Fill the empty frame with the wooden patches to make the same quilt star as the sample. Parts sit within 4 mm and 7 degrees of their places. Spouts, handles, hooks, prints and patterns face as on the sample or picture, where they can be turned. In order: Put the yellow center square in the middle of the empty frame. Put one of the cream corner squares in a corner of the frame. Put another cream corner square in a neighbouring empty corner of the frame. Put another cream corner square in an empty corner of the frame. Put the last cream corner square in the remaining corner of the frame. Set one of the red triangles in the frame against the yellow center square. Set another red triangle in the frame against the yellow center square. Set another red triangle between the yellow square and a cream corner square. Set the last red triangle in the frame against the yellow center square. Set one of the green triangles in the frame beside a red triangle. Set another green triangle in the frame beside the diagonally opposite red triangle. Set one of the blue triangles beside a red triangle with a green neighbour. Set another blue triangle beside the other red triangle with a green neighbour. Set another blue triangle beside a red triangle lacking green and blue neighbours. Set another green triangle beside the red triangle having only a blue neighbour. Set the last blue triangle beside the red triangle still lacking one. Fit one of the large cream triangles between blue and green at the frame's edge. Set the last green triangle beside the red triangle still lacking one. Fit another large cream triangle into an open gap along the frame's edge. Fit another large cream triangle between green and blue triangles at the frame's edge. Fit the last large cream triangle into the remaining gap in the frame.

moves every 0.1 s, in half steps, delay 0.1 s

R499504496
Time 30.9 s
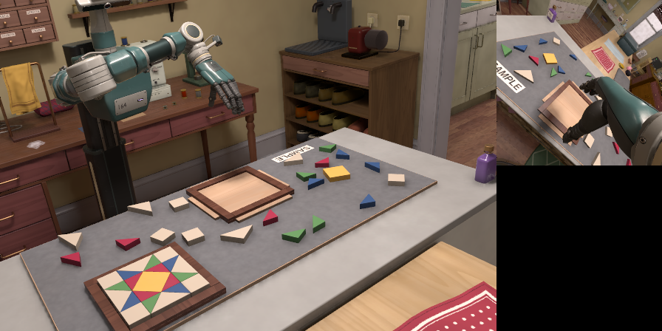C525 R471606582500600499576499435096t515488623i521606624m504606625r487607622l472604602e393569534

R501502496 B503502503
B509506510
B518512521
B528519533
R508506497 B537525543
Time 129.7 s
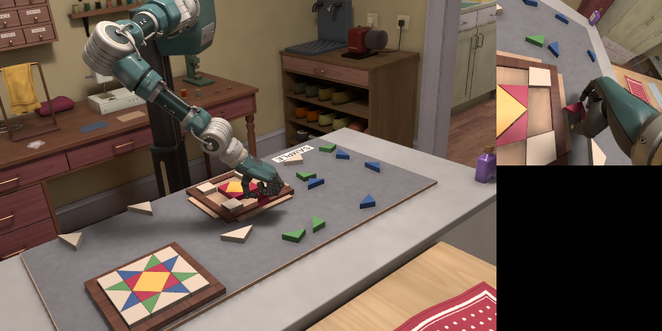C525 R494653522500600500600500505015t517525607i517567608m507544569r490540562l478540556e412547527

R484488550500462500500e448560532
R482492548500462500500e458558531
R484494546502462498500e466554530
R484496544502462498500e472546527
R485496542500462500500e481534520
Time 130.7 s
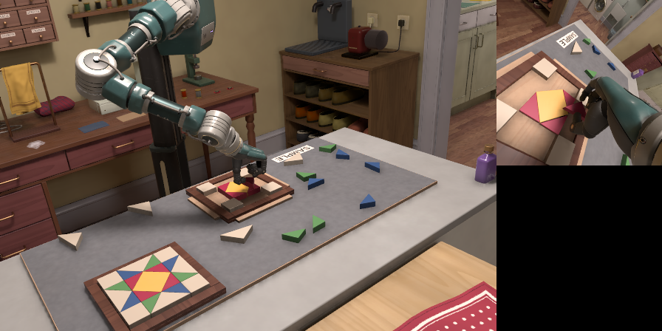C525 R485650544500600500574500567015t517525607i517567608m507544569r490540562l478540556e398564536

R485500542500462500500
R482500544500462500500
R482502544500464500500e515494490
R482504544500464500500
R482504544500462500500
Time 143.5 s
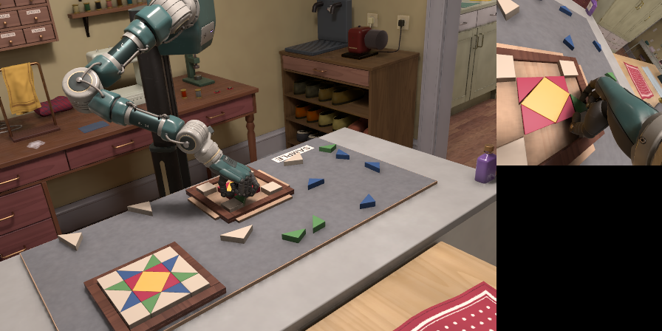C525 R478659535500600500599500486016t517525607i517567609m507544569r490541562l479539556e381579557

Rt500499500m500500502r500500502l500500501
Ri500502499m500500503l500500502
Rt500501500m500500504
R502494502i500500499r500500502l500500502
R502486502
R513480494t500498500i500503500
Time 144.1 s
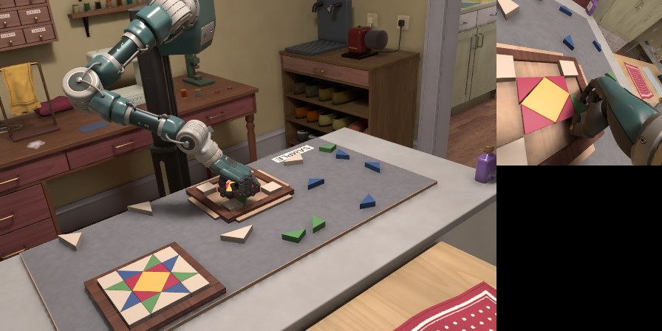C525 R478658535500600500599500486019t517523607i517570608m507543573r490541564l478539558e380578557

R533480480i500503500r500499501l501500501
R553482464
R568486454500498500500
R575490449
R577492449
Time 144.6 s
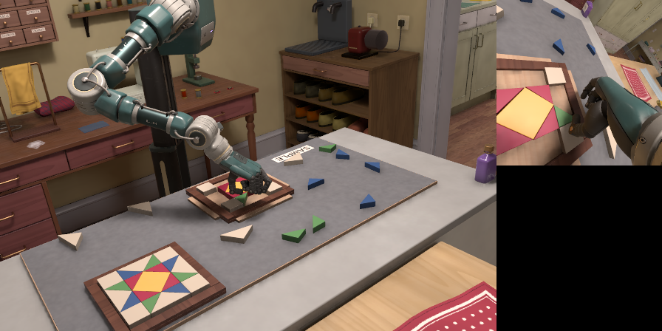C525 R487654528500600500599500486022t517522607i517573608m507544574r490540566l479539560e388578550

R577496449
R575498449500498500500
R575500449
R575502449e581530484
R575504451e583540494
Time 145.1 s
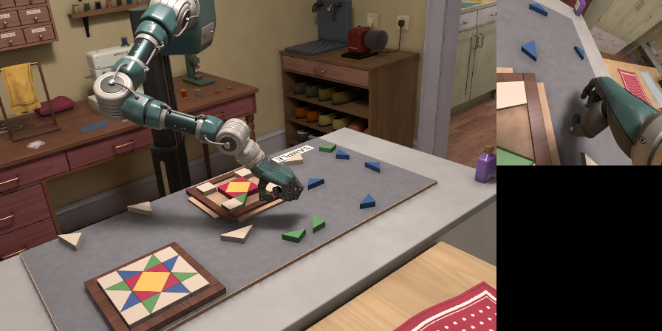C525 R507653514499600500599501488022t517522607i517573608m507544574r490540566l479539560e408580539

R575506451
R568508456498498498500
R555512463
R537516476
R520516488
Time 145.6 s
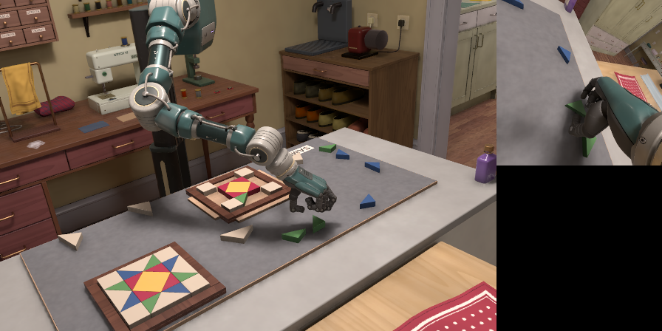C525 R525656502500600500599500489022t517522607i517573608m507544574r490540566l479539560e429589539

R506510499
R500502500
hold
hold
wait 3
R498496504
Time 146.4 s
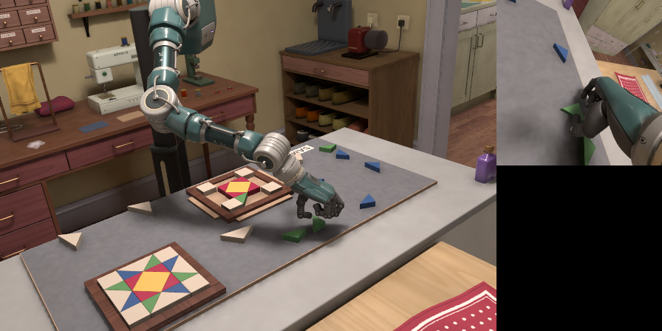C525 R528659500500600500599500489022t517522607i517573608m507544574r490540566l479539560e434591540

hold
hold
R498498504
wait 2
R498504504
R498512504500498500500
R498514504
R498510502
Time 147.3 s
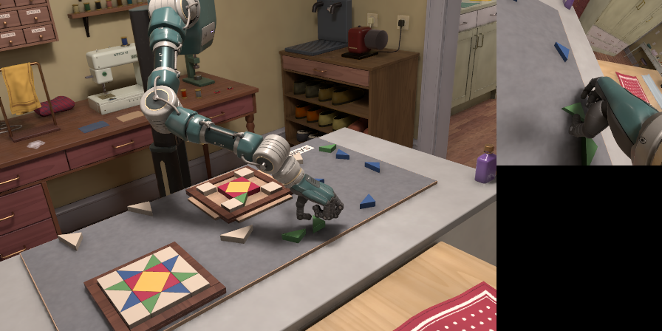C525 R528660500500600500599500489022t517522607i517573608m507544574r490540566l479539560e434591540

hold
R498500504
hold
Rt500505500i500495500
R500498502
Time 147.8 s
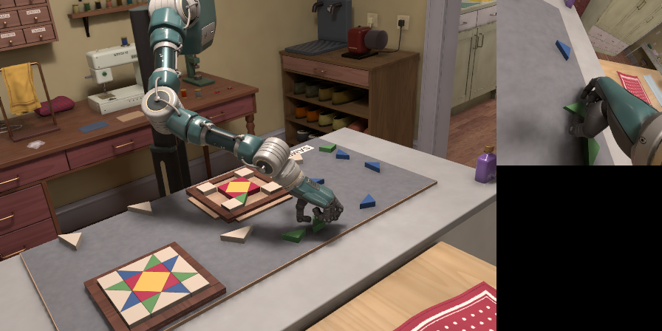C525 R527662500500600500599500489022t517522607i517573608m507544574r490540566l479539560e435592541

Ri500495500
Ri500495500
Ri500495500
Rt500499499i500498499l500500499
Rm500500498r500500498l500500498
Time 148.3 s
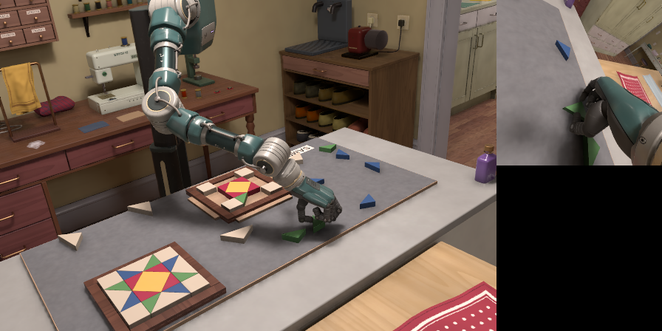C525 R528661500500600500599500489015t517525607i517567608m507544574r490540566l479539560e435592541

Rt500503499i500497499m500500497r500500497l500500497
Rm500500497
Rm500500498r500501498
Rm500500498
R498494504l500500499
R498488504
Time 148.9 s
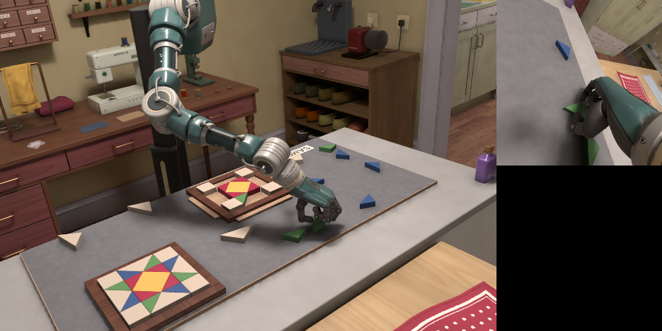C525 R528662500500600500599500489015t517525607i517567608m507544570r490541562l479539557e435592541

R493476509
R483466520500502500500
R469464538
R454466561500502500500
R444472578500502500500
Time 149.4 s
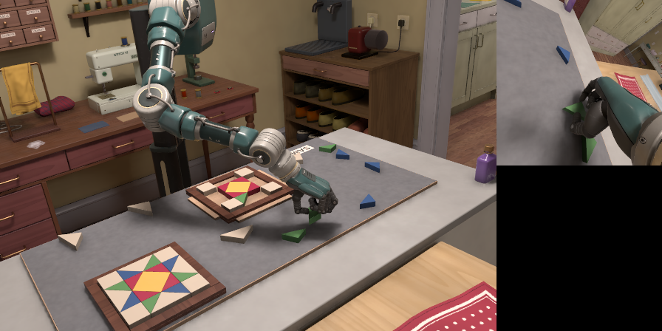C525 R525656504500600500599500488015t517525607i517567608m507544569r490541562l479539556e428588539

R437478587
R434484590502502500500
R432490592502504500500
R432492592e423496535
R432496594
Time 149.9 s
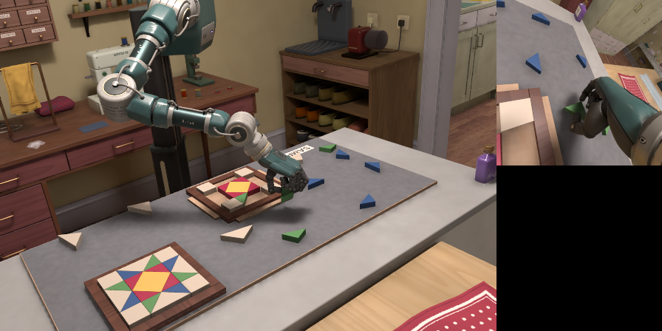C525 R509651524501600500599499486015t517525607i517567608m507544569r490541562l479539556e406580540

R432496592500502502500
R432498592
R432500590500502500500
R432502590500502500500
R434504588
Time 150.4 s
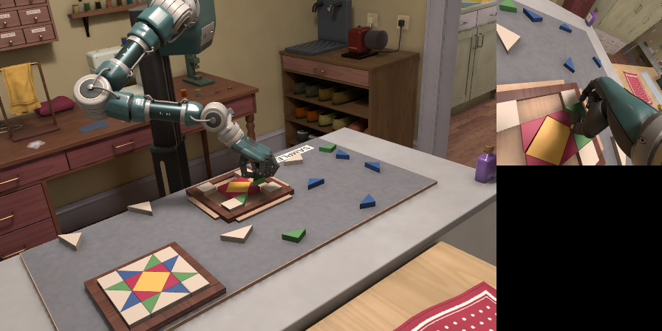C525 R491650547501600500599499484015t517525607i517567608m507544569r490541562l479539556e386583555

R441506581502502502500
R451510570502504500500
R461514556
R473514539500502500500
R487514523
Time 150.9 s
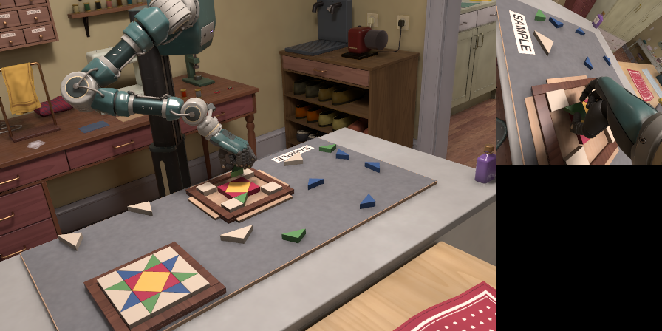C525 R476652566501600500598499482015t517525607i517567608m507544569r490541562l479539556e372584574

R497512510
R499508504500500502500
R502502502
hold
hold
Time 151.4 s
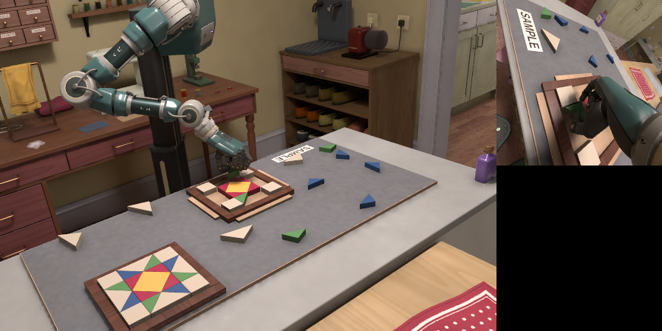C525 R474654569500600500598500481015t517525607i517567608m507544569r490541562l479539556e370584578

hold
hold
R504502501
hold
R504502501
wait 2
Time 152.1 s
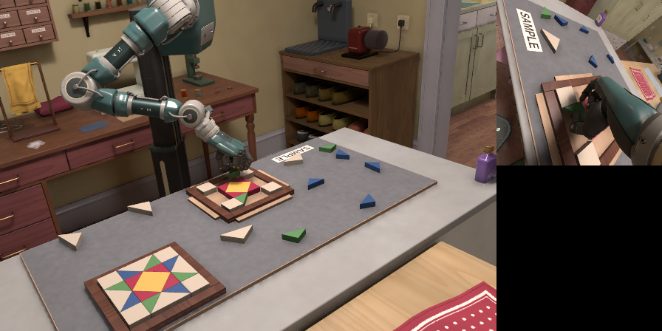C525 R474654569500600500598500481015t517525607i517567608m507544569r490541562l479539556e371585577

R502506502
R502512500
R502514500
R502510500
R504506501
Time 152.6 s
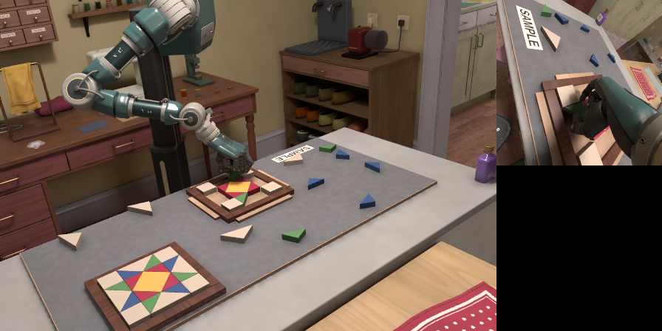C525 R474657568500600500598500481015t517525607i517567608m507544569r490541562l479539556e371585577

R508504499
hold
R504502501
R502504502
R502504502
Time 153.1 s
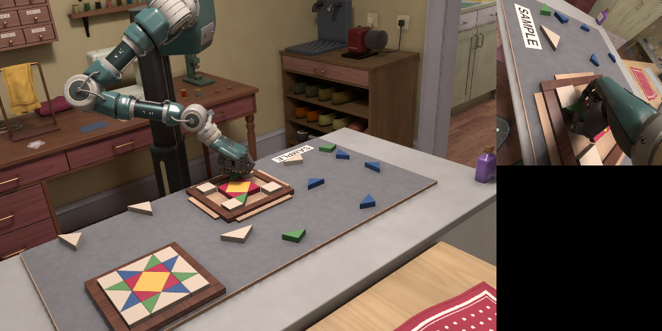C525 R475658568500600500598500481015t517525607i517567608m507544569r490541562l479539556e372586577

R502504502
R502504502
hold
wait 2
Rt500501499i500498499
Rt501500500i500499500
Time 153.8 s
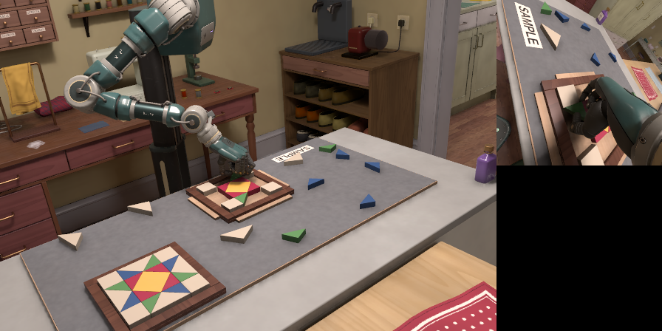C525 R475659568500600500598500481015t517525607i517567608m507544569r490541562l479539556e373587577

Rt500499500i500501500
Rt500498500i500502500
Rt499497500i499503500
Rt500499500i500503500m500500502r500500502l500500502
Rt500501499i500501499m500500504
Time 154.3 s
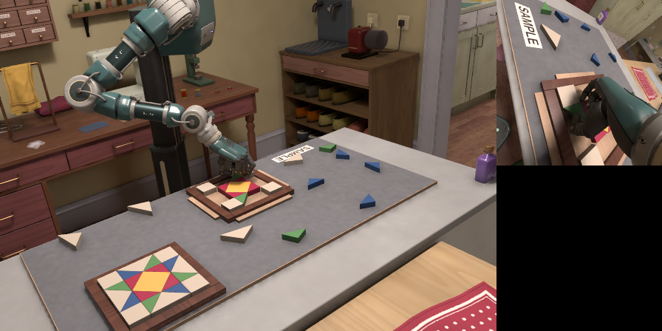C525 R475659568500600500598500481019t517523607i517569609m507544569r490541562l479539556e373587577

hold
R502496502m500500503r500500502l500500502
R502488502
R513484506500498500500t500497500i500503500
R536482515500494500500r500499501
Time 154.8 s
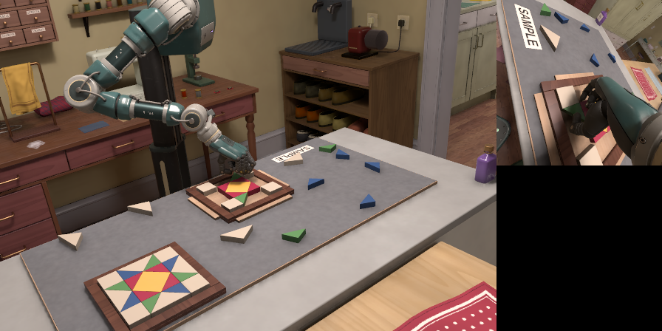C525 R475657568500600500598500481018t517524606i517569608m507543574r490541565l478539559e372587577

R561484524500490500500
R581486530500484500500
R594490534500482500500
R602492537500480500500
R604496539500482500500
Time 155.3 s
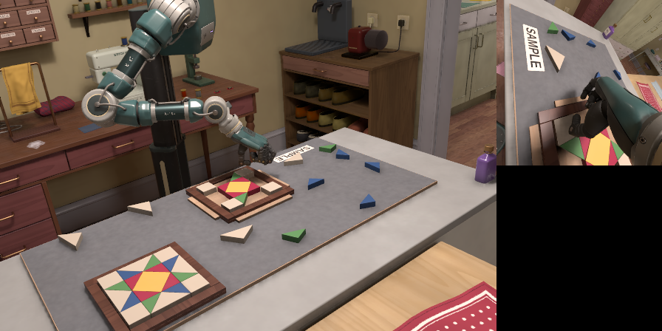C525 R493654575500600500600500493022t517521606i517572608m507543574r490540566l478539559e385596570

R604498539500482500500
R606498542500480500500
R606498542500480500500
R604500539500480498500
R604502539502482498500
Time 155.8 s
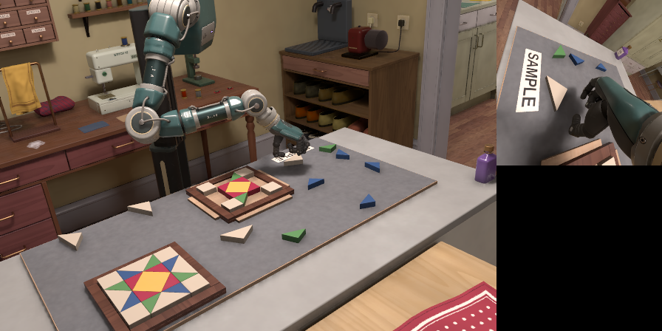C525 R520653585499600499599501510022t517521606i517572608m507543574r490540566l478539559e413610565

R604502541502482498500
R604502541500482498500e608518520
R598506539500480498500e602512521
R588508537500480500500
R575510532500482500500
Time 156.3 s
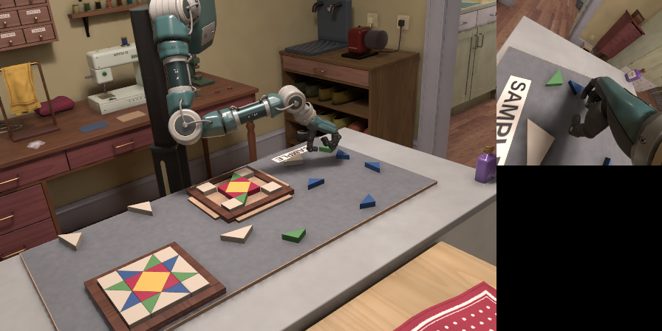C525 R547655595500600500596500527022t517521606i517572608m507543574r490540566l478539559e442615569

R559510526500482498500
R540514517500484498500
R521514511500488498500
R507510505
hold
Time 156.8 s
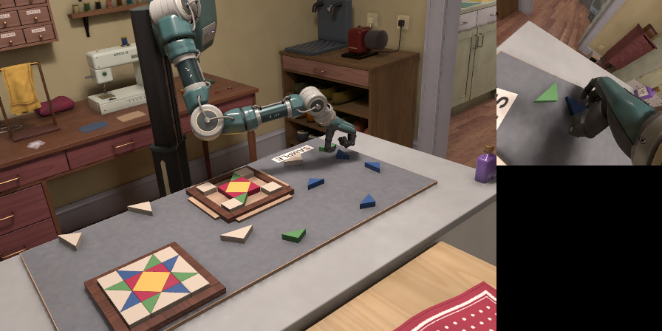C525 R559658600500600500592500540022t517521606i517572608m507543574r490540566l478539559e457614572

hold
hold
R500500502
R500502502
R498506502500498500500
R496512503
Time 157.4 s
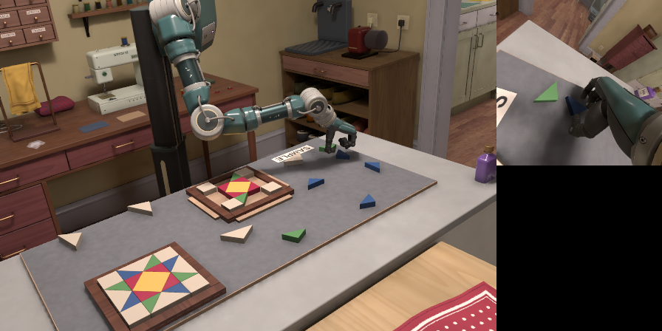C525 R559659600500600500592500540022t517521606i517572608m507543574r490540566l478539559e457614572

R496514501498498500500
R498512502
hold
hold
hold
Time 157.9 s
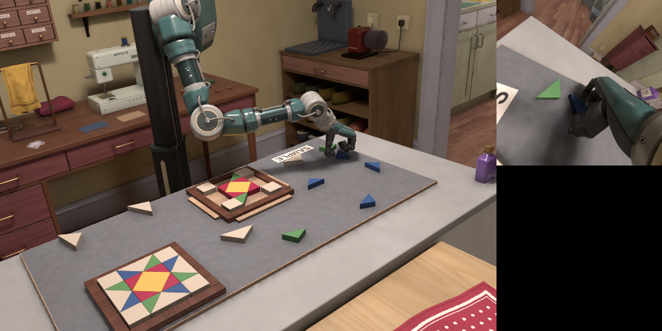C525 R558662600500600500591500541022t517521606i517572608m507543574r490540566l478539559e457614572

Rt500505500i500495500
hold
Ri500495500
Ri501495500
Rt500499500i500499500
Rt500499499i500498499m500500499r500500499l501500499
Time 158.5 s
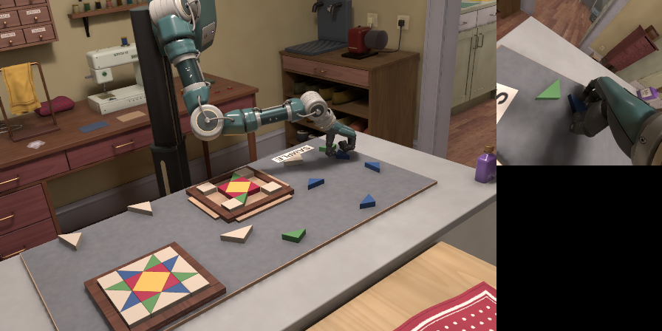C525 R558662600500600500591500541015t517525607i517567608m507543574r490540566l478539559e457614572

Ri500499499m500500497r500500498l501500498
Rt500502499i500497499r500500497
Rm500500497l500500498
Rt500502500r500501498
hold
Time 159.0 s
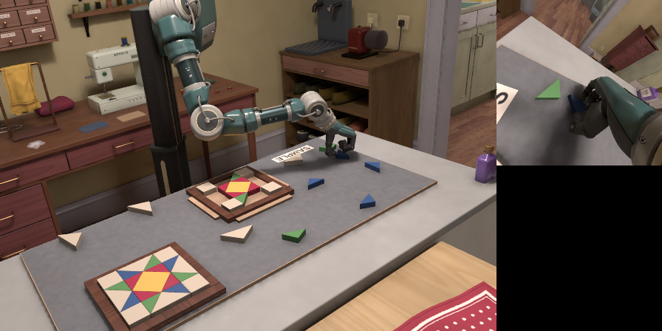C525 R558662600500600500591500541016t517525606i517567608m507544570r491540563l479539557e457614572

Rm500500499
Rr499500499
R496500503
hold
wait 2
R498494504
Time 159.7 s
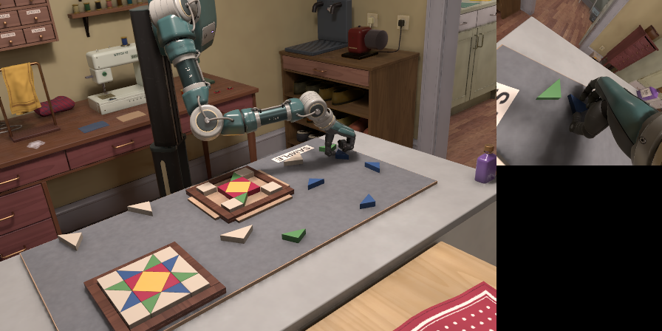C525 R558662600500600500591500541015t517525607i517567608m507544569r490541562l479539556e456614572

R496484501
R486472496500504500500
R471464490500508500500
R448464481500512500500
R429470473500516500500
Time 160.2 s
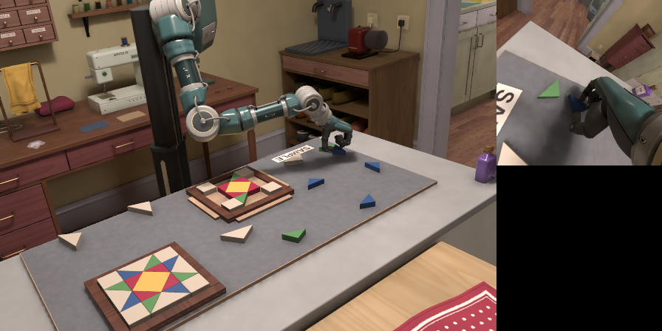C525 R554656598500600500593500538015t517525607i517567608m507544569r490541562l479539556e454614570

R413478467500518500500
R408482464500518500500
R404488462500518500500
R404490462500518502500
R402494461500518502500
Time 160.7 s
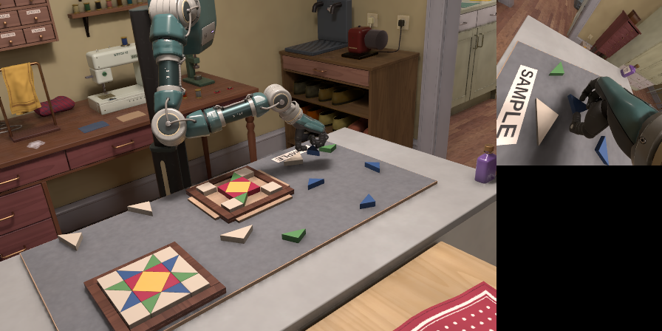C525 R532651588501600500597499523015t517525607i517567608m507544569r490541562l479539556e431612564

R404494462500518502500e394468493
R402498461500518500500
R402500461500518500500
R402502461500518500500
R404502462500518502500
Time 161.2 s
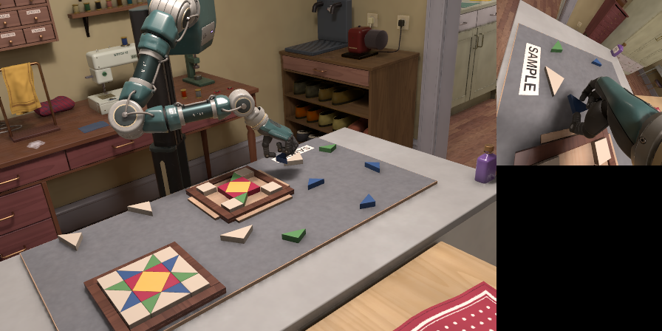C525 R507650577501600501600499507015t517525607i517567608m507544569r490541562l479539556e404603561

R412504465498518502500
R421508468498518502500
R435512474500518502500
R450514480500518500500
R469514488500514500500
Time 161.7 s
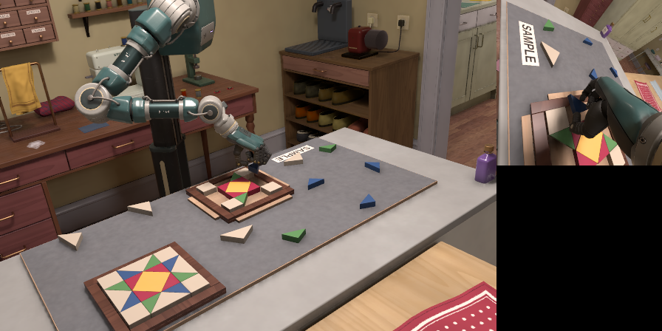C525 R487652568500600501600500491015t517525607i517567608m507544569r490541562l479539556e382591567

R486514496498510502500
hold
R502504502
R502500502500500500500
R500500502
hold
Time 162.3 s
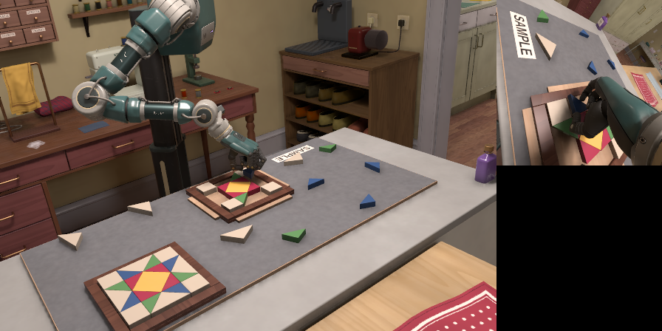C525 R484654567500600500599500485015t517525607i517567608m507544569r490541562l479539556e379591572

hold
R502502502500498500500
R502504500
R502508500500498500500
R502510500
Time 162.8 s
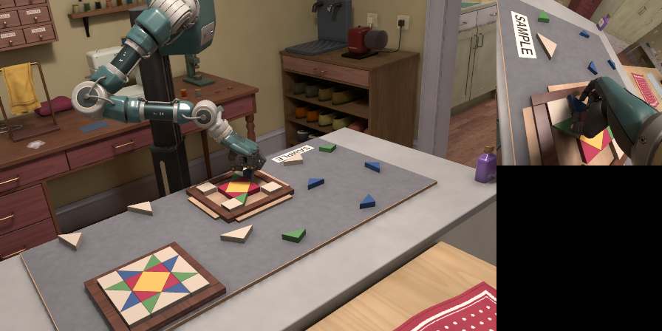C525 R484655567500600500599500485015t517525607i517567608m507544569r490541562l479539556e379591572

R502510502
R500510502
R496506503
R494504503
R496502501
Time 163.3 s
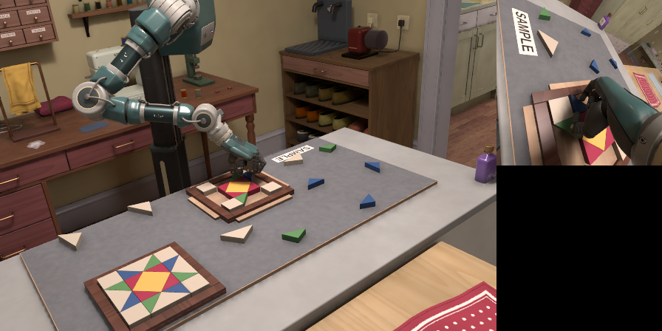C525 R483657567500600500599500486015t517525607i517567608m507544569r490541562l479539556e379591572

R498502502
R500502502t500502499i500498499l500501499
R500504502i500498500
R502506502t500504501i500496501m500500505r500500504l500499504
R502506502t500504501
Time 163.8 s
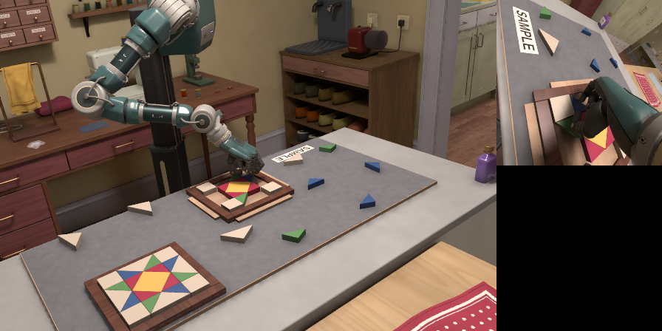C525 R482658567500600500599500486011t517527606i518563607m507544569r490541562l478540556e378591572

Rt500504501i500496501l501499503
Rt501504500i501495500
Ri501495500
Rt501503500i501494500
Rt500503500i501495500
